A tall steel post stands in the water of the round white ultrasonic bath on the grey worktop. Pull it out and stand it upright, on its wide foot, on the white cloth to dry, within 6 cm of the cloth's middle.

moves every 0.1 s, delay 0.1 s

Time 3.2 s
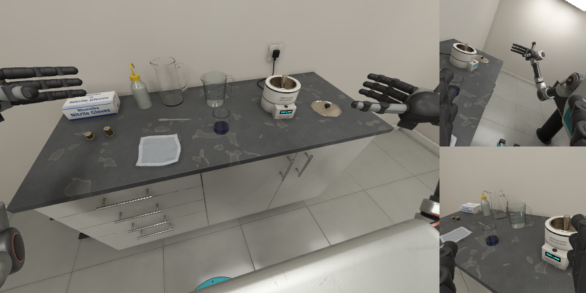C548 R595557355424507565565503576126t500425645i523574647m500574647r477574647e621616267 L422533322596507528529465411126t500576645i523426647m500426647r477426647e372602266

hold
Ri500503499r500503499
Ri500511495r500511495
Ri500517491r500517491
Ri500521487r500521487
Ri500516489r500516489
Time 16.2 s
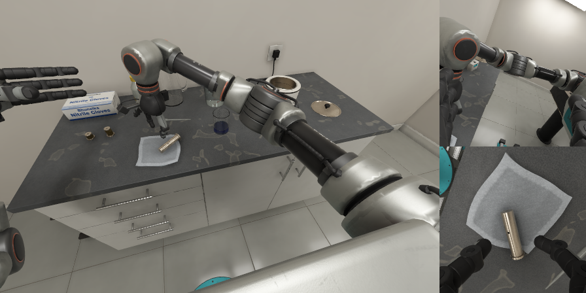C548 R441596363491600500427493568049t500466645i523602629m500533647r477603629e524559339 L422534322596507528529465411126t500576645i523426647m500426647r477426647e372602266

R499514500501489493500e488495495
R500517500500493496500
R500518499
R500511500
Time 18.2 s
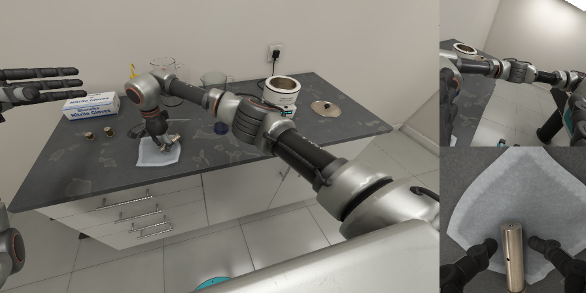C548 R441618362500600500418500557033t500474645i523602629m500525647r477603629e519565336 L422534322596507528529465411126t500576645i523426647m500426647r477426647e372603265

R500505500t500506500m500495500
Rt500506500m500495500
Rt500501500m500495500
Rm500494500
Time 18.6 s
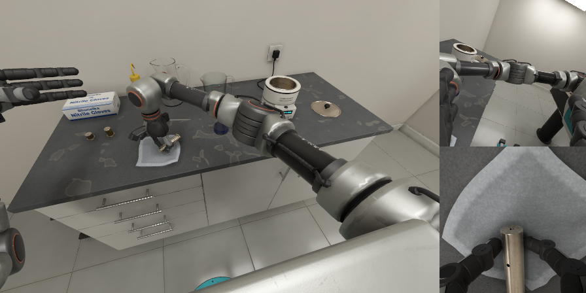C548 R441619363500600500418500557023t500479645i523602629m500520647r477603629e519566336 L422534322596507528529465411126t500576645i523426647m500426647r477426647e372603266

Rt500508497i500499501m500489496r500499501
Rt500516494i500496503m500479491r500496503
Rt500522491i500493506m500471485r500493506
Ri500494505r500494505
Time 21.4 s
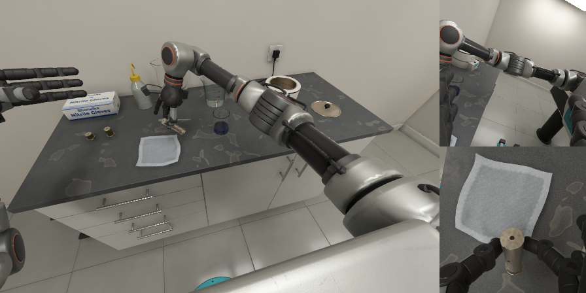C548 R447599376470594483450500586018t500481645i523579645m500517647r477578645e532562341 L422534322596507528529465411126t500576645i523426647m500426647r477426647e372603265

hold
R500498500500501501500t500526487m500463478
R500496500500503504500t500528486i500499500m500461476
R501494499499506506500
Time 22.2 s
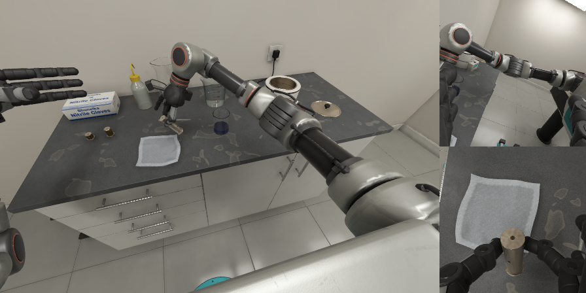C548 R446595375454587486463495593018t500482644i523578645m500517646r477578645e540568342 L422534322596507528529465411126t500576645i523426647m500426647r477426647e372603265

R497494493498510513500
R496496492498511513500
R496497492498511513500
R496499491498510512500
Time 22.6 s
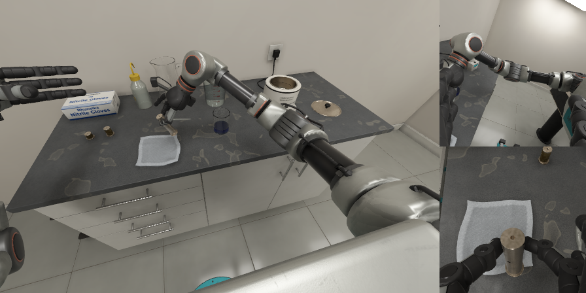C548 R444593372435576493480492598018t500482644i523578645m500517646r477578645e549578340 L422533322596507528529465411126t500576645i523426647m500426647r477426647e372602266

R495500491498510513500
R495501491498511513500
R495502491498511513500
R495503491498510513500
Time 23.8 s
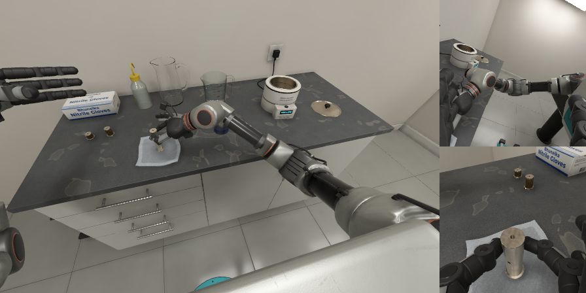C548 R437603363413547513513497599018t500482644i523578645m500517646r477578645e560606326 L422534322596507528529465411126t500576645i523426647m500426647r477426647e372602266

hold
hold
hold
Rt500521491m500468484
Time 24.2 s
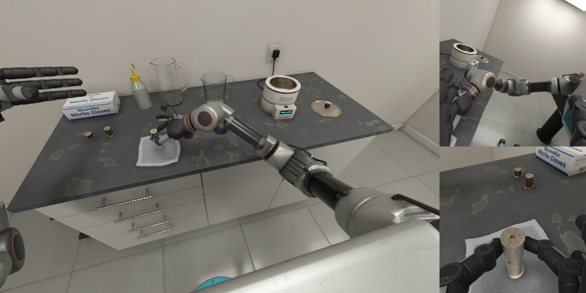C548 R437603363412546513513496599017t500482644i523578645m500517646r477578645e560606326 L422534322596507528529466411126t500576645i523426647m500426647r477426647e372602266

R500502500t500507498m500488496
Rt500499500m500500501
R500501500t500499500m500501500
Rt500498500m500501500
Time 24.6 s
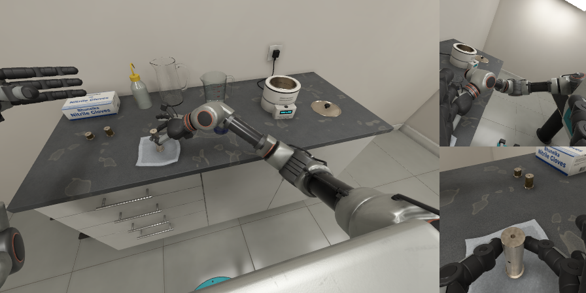C548 R437603363412547513513497599021t500481645i523578645m500519647r477578645e560606326 L422533322596507528529465411126t500576645i523426647m500426647r477426647e372602266

R501499500t500498500m500501499
R506493499500500499500t500494500i500505498m500505499r500505498
R512486498t500489500i500514492m500511499r500514492
R520476497500500498500t500484500i500517491m500515500r500517491
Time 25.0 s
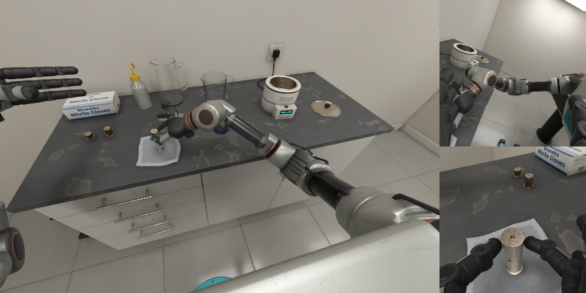C548 R439601363413547513513496599028t500477645i523580644m500522647r477580644e561605327 L422534322596507528529465411126t500576645i523426647m500426647r477426647e372602266

R526467497499500497500t500481500i500516490m500517500r500516490
R527462496t500480500i500512491m500518500r500511491
R525461497500500498500t500480500i500505495m500518500r500505495
R518468498t500480500i500504496m500519500r500504496e508484509
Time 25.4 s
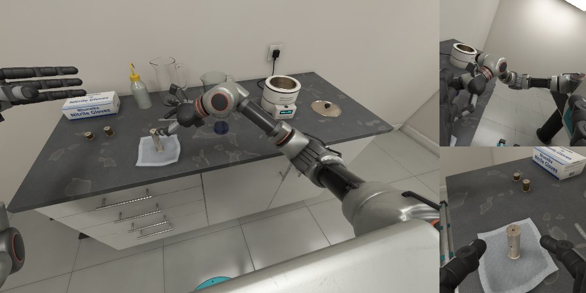C548 R450587361414550513513497599068t500457645i523598633m500542647r477597634e569599331 L422533322596507528529465411126t500576645i523426647m500426647r477426647e372602266

R511478499499499498500t500481500m500519500r500502498e503489506
R505489499499499499500t500481500m500519500
Rt500483500i500504497m500517499
Rt500489500r500504497
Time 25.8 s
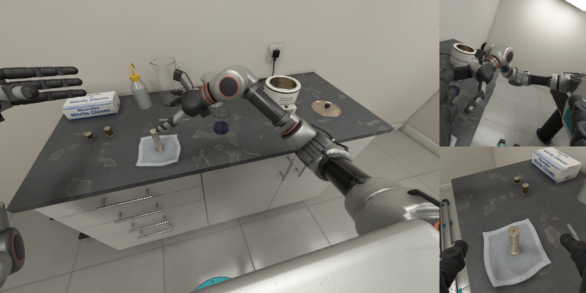C548 R455578361415552512512497599115t500434646i523597634m500567647r477595635e571593334 L422534322596507528529465411126t500576645i523426647m500426647r477426647e372602266

hold
R500500500t500496499i500504496m500501500r500505496
Rr500504496
Ri500504497r500504496
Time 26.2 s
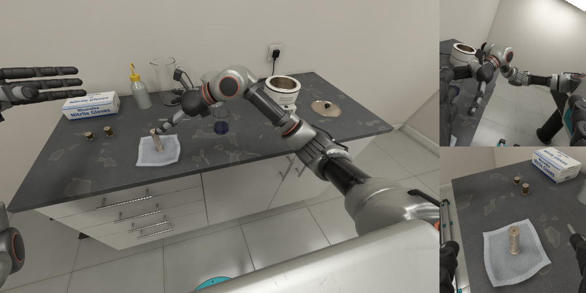C548 R455578361415552512512497599126t500426645i523599632m500574646r477599632e571593334 L422534322596507528529465411126t500576645i523426647m500426647r477426647e372602266

Ri500502498
Ri500504497r500503498
Ri500502498
Ri500501499r500504496
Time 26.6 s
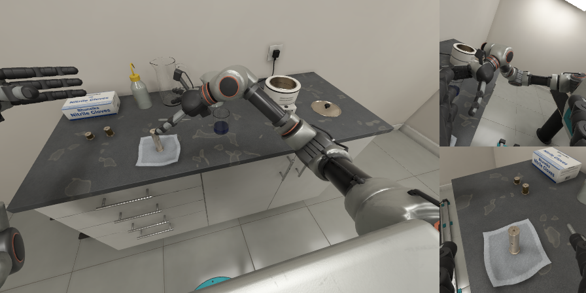C548 R455578361415552512512497599126t500424645i523603629m500574646r477600632e571593334 L422534322596507528529465411126t500576645i523426647m500426647r477426647e372602266

Rr500502498
Ri500502498
hold
hold
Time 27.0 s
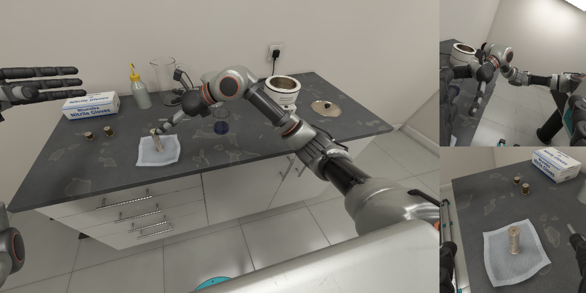C548 R455578361415552512512497599126t500424645i523601631m500574646r477602629e571593334 L422534322596507528529465411126t500576645i523426647m500426647r477426647e372602266

hold
hold
hold
hold
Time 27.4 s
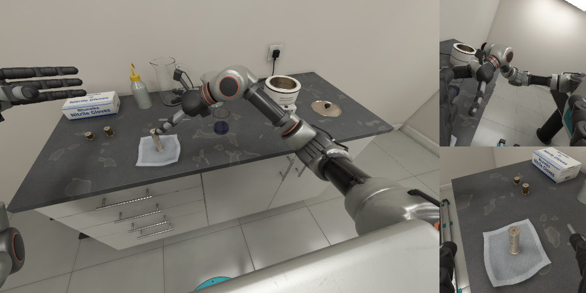C548 R455578361415552512512497599126t500424645i523601631m500574646r477602629e571593334 L422534322596507528529465411126t500576645i523426647m500426647r477426647e372602266

done
